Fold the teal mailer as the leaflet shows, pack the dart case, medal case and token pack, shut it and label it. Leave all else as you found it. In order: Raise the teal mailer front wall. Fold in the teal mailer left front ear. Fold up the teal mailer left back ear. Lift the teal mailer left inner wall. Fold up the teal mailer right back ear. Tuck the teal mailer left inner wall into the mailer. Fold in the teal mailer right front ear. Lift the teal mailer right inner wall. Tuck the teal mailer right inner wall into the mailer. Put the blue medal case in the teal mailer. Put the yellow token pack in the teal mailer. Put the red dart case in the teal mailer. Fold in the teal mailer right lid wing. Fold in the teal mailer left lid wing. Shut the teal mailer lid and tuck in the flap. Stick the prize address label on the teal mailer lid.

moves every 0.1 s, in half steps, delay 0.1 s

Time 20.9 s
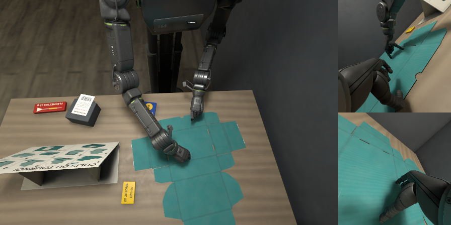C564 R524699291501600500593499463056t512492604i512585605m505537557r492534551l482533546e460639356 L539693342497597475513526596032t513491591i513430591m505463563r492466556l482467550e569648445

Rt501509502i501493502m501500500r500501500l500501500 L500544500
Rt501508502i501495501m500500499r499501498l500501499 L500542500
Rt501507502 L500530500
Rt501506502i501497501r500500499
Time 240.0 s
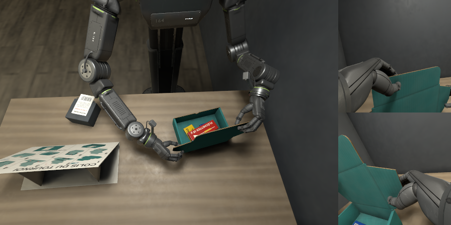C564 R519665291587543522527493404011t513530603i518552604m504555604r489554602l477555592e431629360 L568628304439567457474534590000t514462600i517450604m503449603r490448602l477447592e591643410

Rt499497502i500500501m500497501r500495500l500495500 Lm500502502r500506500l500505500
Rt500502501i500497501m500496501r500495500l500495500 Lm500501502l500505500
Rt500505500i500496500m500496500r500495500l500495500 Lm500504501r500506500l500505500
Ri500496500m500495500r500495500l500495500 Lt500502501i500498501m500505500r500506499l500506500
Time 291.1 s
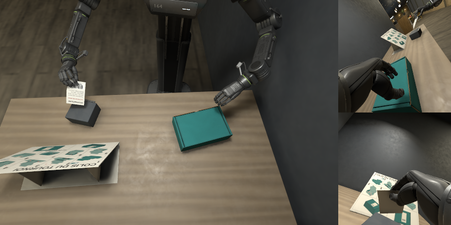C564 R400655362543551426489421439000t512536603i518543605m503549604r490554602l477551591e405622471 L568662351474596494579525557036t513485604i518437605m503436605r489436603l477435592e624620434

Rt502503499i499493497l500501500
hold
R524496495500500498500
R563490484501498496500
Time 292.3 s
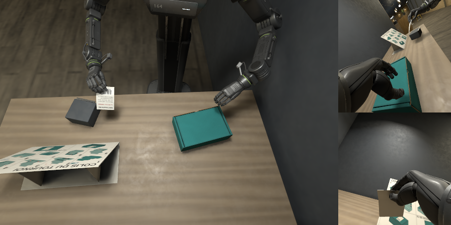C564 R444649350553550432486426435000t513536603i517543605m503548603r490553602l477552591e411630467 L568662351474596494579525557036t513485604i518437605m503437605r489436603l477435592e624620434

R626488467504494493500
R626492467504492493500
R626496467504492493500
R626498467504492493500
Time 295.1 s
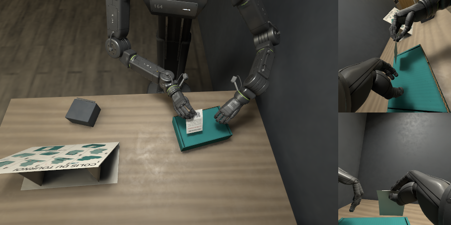C564 R535653326571545446484435425000t513535603i519542605m504548604r490550602l477553591e444642406 L566664328493600498573507568027t513480604i518441606m503441605r489441602l477438592e617625411

R570504481i498491496m500496498 L489502432506488485500
Lt500501500
L496498489499498496500
R501496506t501505498i499492497m500499499
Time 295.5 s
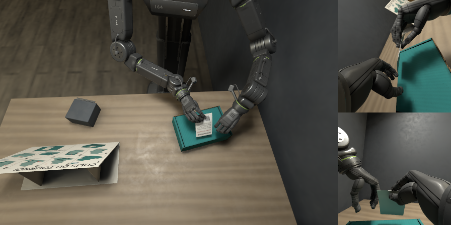C564 R544654323573544448484437424000t513535604i518542605m504547603r490550602l477553591e452640402 L565664319500600501569500572027t513480604i518441606m503441605r489441602l477439592e612626402

L497496505
R499502504500498500500
R499524504500496502500
R500546508499494504500
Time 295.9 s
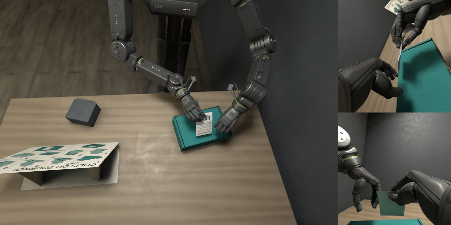C564 R544656324573545449485437424000t513534604i518542605m504548603r490550602l477553591e452640402 L565664319500600500569500572027t513480604i518441606m503441605r489441602l477439592e612626402

R496554518
R492550527 L492500500500502500500
R489542530 L465512492500510500500
R490540533 L432524482500518500500
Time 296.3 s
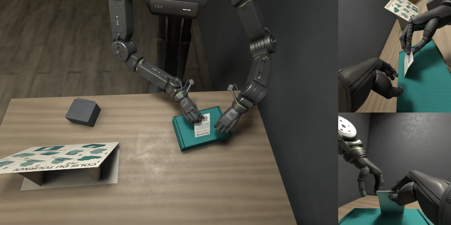C564 R544664327573545450487436424000t513534604i518542605m504548603r490550602l477553591e452642404 L563665319500600500571500571027t513480604i518441606m503441605r489441602l477439592e611627401

R491542529 L411534476500524500500
R492544527 L407542475498526500500
R493544523 L432552482498520500500
R493542521 L461558491
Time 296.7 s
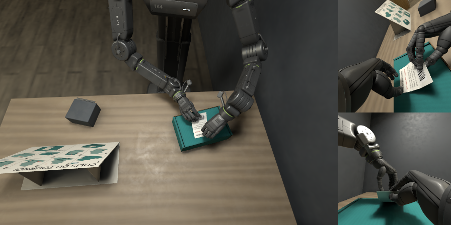C564 R542672332574545450487436424000t513534604i518542605m504548603r490550602l477553591e452643407 L548674314500600500580500559027t513480604i518441606m503441605r489441602l477439592e601630393

R496528516t502506498m500498500 L484554498
R498514510 L495542503
R499504504 L499524504
hold
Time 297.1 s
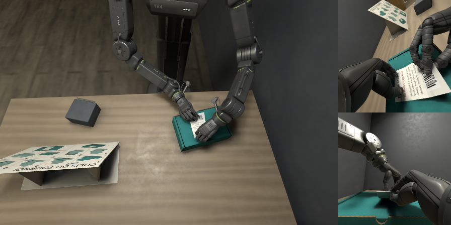C564 R542675333573545449487436424000t512534604i518542605m504548604r490550602l477553591e453643407 L547679314500600499581501559027t512480604i518442605m503441605r489441602l477439592e597632393

Rt503507498
Rt504509497i498492496m500497498r500499500
Rt504508498i498493497 Lt500499500
Rt503506498m500498499
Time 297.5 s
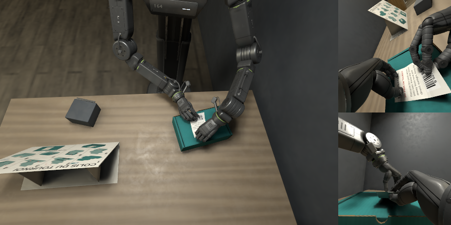C564 R542675333573545450487436424000t513534604i517542605m504548603r490549602l477553591e453643407 L547679314500600499581501559027t512481604i518442605m503441605r489441602l477439592e597632393

hold
Lt500498501m500500501
R498498498 Li500498500
Lt501498501
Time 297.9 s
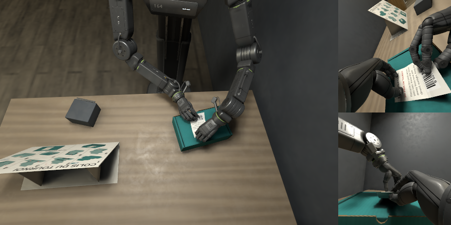C564 R542675333573545450487436424000t512534604i517542605m504548604r490549602l477553591e453643407 L547679314500600499581501559026t512480605i518442605m503441605r489441602l477439592e597632393

hold
Lt501499500i500501500
Li500501500
hold
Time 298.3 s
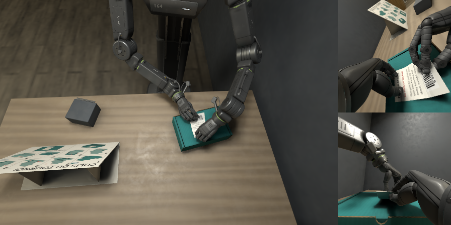C564 R542675333573545450487436424000t513534604i517542605m504547603r490549602l477553591e453643407 L547679314500600499581500559027t512480605i518441605m503441605r489441602l477439592e597632393

Rt502503499i500497499m500499500
Rt499500500i500499500m500501500
Rt500499500i500501500r500501500l500501500 Lt501498499
R498498500t500498500i500503500m500502500r500502500l500502500
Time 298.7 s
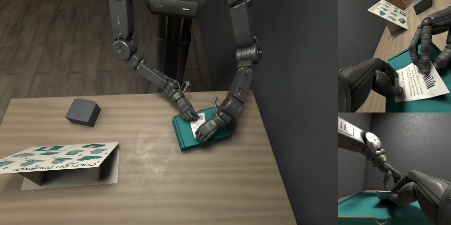C564 R542675333573545450487436424000t512533604i517543606m504548603r490549602l477553591e453643407 L547679314500600499581500559027t512480605i518441605m503441605r489441602l477439592e597632393

Rt501500500i500500499m500501500r500501500l500501500
R498496500t501500500i500505501m500501500r500501500l500501500
Rt500497500i500507500m500504500r500504500l500504500 Lm500500501
R498498500t500492500i500515500m500507501r500506500l500506500
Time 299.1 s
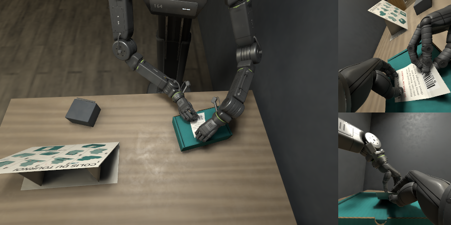C564 R541675333573545450487436424003t513531604i517544606m504550604r490551602l477556591e453643407 L547679314500600499581501559027t512481604i518442605m503441605r489441602l477439592e597632393

R498498498t500491500i500513500m500506501r500504500l500504500 Lt501497500
Rt500491500i501508500m500502501l500501500
R500498500t501494500l500498500 Li500500501
Rl500497500
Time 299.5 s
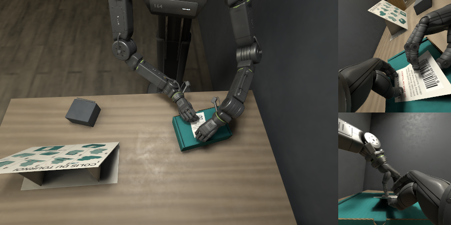C564 R541674332573545449487436424020t511522604i517555606m504555605r490555602l477559591e452643407 L547679314500600499581501559027t512481604i518442605m503442605r489441602l477439592e597632393

Lt501496500
hold
R498498510t502496501i500501500m500502501r500502500l500502500 Li500499500m500499501
R492494525t503496501
R489492539t503495501i500503500m500504501r500503500l500504500 Li500499500
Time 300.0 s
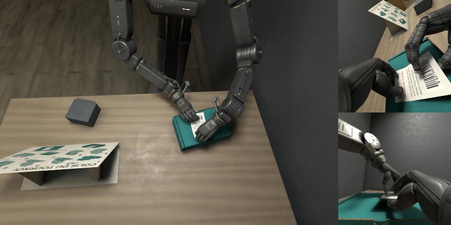C564 R541674333573545449487436424022t511521604i518555606m504555605r490556602l477558591e452643407 L547679314499600499581501559025t513480605i518442605m503442605r489441602l477439592e597632393

R487488548t504495500m500503500
R481482555t501498500i500504500m500503500r500503500l500503500e462508532 Li500498500m500498501
R480472567500500500500t499501500e454508539 Lt499501500
R477462581t499500500i500503500m500503500r500503500l500503500 L501502506t498502500m500497501
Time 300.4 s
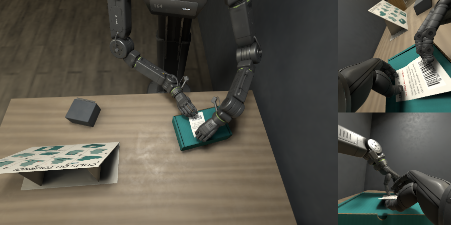C564 R539672341573546449487436424029t514517605i518559606m503559606r490559602l477561591e445645414 L547679314500600499581501559021t514476604i518442605m504443605r489441602l477439592e597632393

R476454589i500502500 L497482512t498503501i500498501
R466452576t499497500i500504500m500504500r500504500l499504500 L491468531t498504501i500498501
R452458549 L484462554t500503500
R440464521t500496500i500504500m500504500r500504500l500504500 L483478564t500501500i500501500m500501500
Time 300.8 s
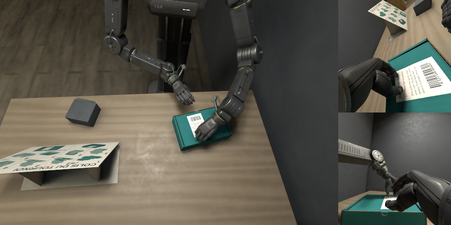C564 R534665355573546450487437424034t513516605i518563606m503562606r489563602l477565591e435646423 L546676316500600499581500559027t512479605i518440606m504440606r489441602l477439592e600632396

R436468504i500503500r500503500 L486500552
R433470497t500496500i500503500m500504500r500504500l500503500 L491522531m500501499
R433472495i500503500l500502500 L494536515
R433472497t500496500i500504500m500504500r500504500l500502500e438468502 L496536507
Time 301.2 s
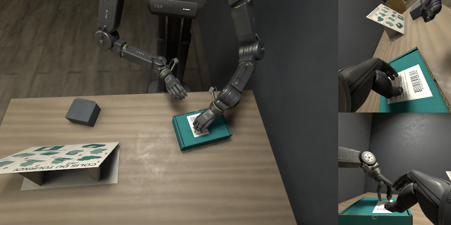C564 R521659355573546450488436424043t513512605i518567606m503567606r489567602l477569591e425642425 L544677324500600499581500559026t512480605i518441606m504441605r489441602l477439592e602634400

R433470497t500496500i500504500m500504500r500504500l500504500
R445474500 L498498508
L499480514
L494466527t501500500
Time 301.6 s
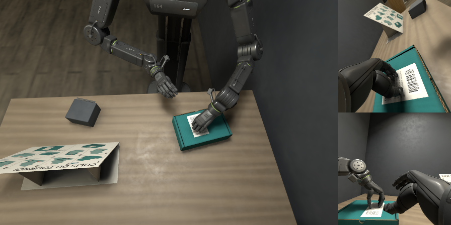C564 R512654355573546450487436424050t512508605i518570606m503571606r489571602l477573591e416637425 L543679325500600499581500559026t512480605i518441606m504441605r489441602l477439592e602634401

L487464548e515502526
L485482558
L487504546
L494526527
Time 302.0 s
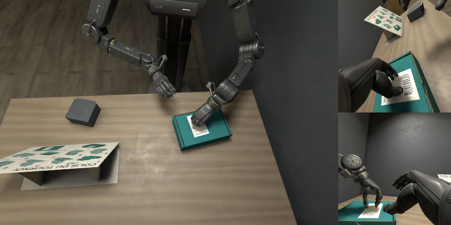C564 R512654355573546450487436424050t512508605i518571606m503571606r489571602l477573591e416637426 L541674333500600499581500559026t513480605i518441606m504441605r489441602l477439592e604634406

L495538511
R498500500 L499536506
L499522504
L501500504
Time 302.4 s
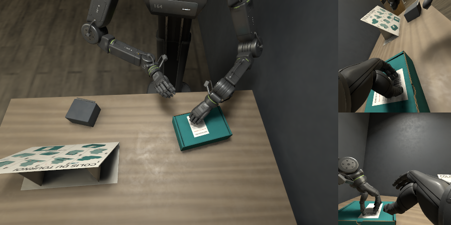C564 R512654355573546449487436424050t512508605i518571606m503571606r489571602l477573591e416637425 L541679334500600499581501559026t513480605i518442605m504441605r489441602l477439592e603636408

L501482504
L500462502
L500446500
L500452502
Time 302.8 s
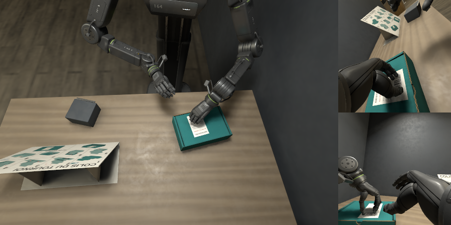C564 R512654355573546450487436424050t512508605i518571606m503571606r489571602l477573591e416637425 L541675335500600499581500559026t513480605i518441606m504441605r489441602l477439592e605635407

hold
L500486502
hold
hold
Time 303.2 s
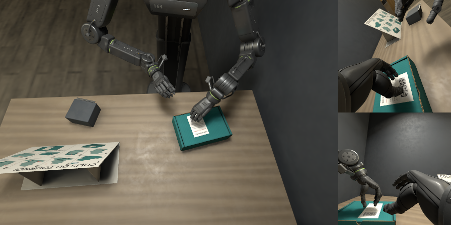C564 R511654355573546449487436424050t512508605i518571606m503571606r489571602l477573591e416637426 L541671335500600499581500559026t513480605i518441606m504441605r489441602l477439592e605634406

hold
L529486515500494500500t500503500i500498500m500498501r500497500l500498500
L562472526500488500500
L586462536500484500500t500505500i500496500m500496500r500495500l500496500
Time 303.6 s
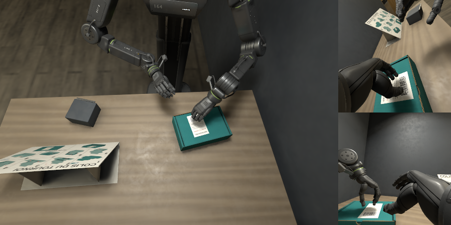C564 R511654355573546450487436424050t512508605i518571606m503571606r489571602l477573591e416637426 L545669336500600500579500561029t513482605i518440606m504440606r489439602l477438592e609632408

L592460537500484500500t500502500i500499500m500498500r500499500l500499500
L592460539500484500500t500505500i500495500m500495500r500496500l500495500e567448556
L592460537500484498500t500501500i500499500m500498500r500499500l500498500
L590458537500482498500t500505500i500494500m500494500r500494500l500494500
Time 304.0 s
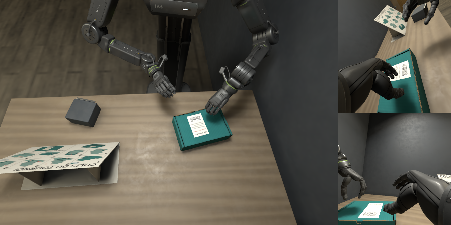C564 R512654355573546450487436424050t512508605i518571606m503571606r489571602l477573591e416637425 L563661343500600499572500570037t512486605i518436606m503436606r489436602l477433592e621623419

L592458537502482498500t500501500i500499500m500499500r500498500l500499500
L590458539502482500500t500506500i500494500m500494500r500494500l500495500e551426563
L584460536500484500500l500496500
L558472526
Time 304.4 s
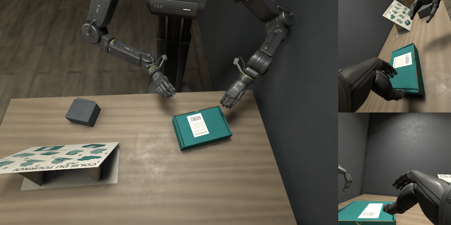C564 R512654355573546450487436424050t512508605i518571606m503571606r489571602l477573591e416637425 L577655349500600500565500576047t512490605i518431606m503431606r489430602l477428592e631610430

L529486515
hold
hold
hold
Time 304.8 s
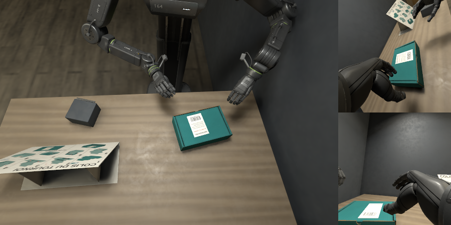C564 R512654355573546450487436424050t512508605i518571606m503571606r489571602l477573591e416637425 L581653350500600499563500577050t512492605i518430606m503429606r489429602l477427592e632608433

L500498502
hold
hold
hold
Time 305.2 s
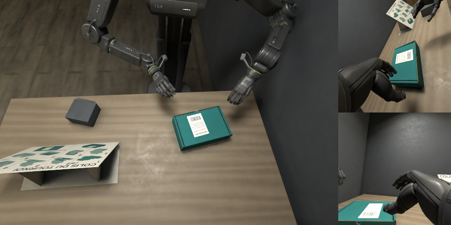C564 R512654355573546449487436424050t512508605i518571606m503571606r489571602l477573591e416637425 L581653350500600499563500577050t512492605i518430606m503429606r489429602l477427592e632608433

hold
hold
hold
hold
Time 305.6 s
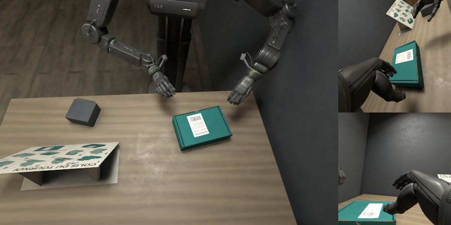C564 R512654355573546449487436424050t512508605i518571606m503571606r489571602l477573591e416637425 L581653350500600500563500577050t512492605i518430606m503429606r489429602l477427592e632608433

done
